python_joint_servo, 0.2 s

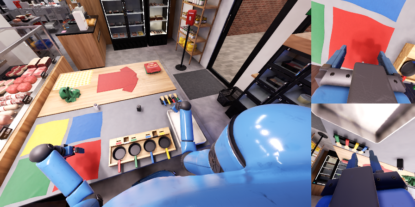R joints 23 5 107 12 -74 129, 568 -372 113, 63 -5 -77, -36 87 -35, 36. L joints 29 5 114 7 -108 -26, 451 391 112, 23 0 -97, 0 -100 0, 94. Torso joints 699. Base. Camera 102 -28 820, 60 -23 -77, -36 -93 0
right.servo_j([0.399, 0.082, 1.862, 0.213, -1.287, 2.247])
right.gripper.move(0.036)
left.servo_j([0.502, 0.096, 1.992, 0.116, -1.884, -0.456])
left.gripper.move(0.094)
torso.move(0.699)
base.move(0.000, 0.000, 0.000)

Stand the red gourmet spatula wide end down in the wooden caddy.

right.servo_j([0.428, 0.131, 1.773, 0.239, -1.242, 2.357])
left.servo_j([0.515, 0.096, 1.995, 0.118, -1.877, -0.469])
